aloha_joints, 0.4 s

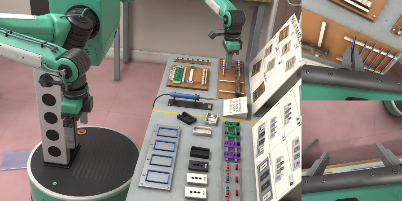R joints 65 131 -68 117 106 -85 -12, 208 -661 928, 0 0 -100, 0 100 0, 110. L joints 94 23 -98 86 -86 83 -105, 639 73 828, 0 0 -100, -22 98 0, 5. Torso joints 493. Base. Camera 543 -1580 1621, -12 85 -52, 99 16 3
[1.645, 0.406, -1.718, 1.495, -1.497, 1.454, -1.840, 0.04, 1.129, 2.287, -1.189, 2.034, 1.843, -1.479, -0.210, 1.00, 0.493, 0.000, 0.000, 0.000]

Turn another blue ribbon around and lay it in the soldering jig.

[1.675, 0.387, -1.740, 1.594, -1.484, 1.428, -0.978, 0.06, 1.129, 2.287, -1.186, 2.034, 1.844, -1.480, -0.210, 1.00, 0.492, 0.000, 0.000, 0.000]
